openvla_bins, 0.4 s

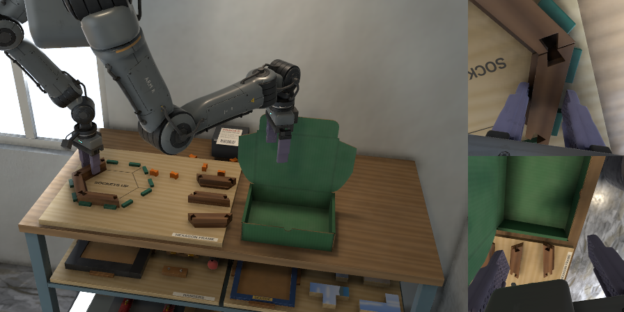R 115 -22 1439, -3 85 53, 21 52 -83, 94. L -467 36 1748, -3 85 53, -78 -35 52, 40. Base. Camera 1007, 3 -85 -53

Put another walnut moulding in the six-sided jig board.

128 128 128 128 128 128 255 133 116 120 128 133 131 146 128 128 128
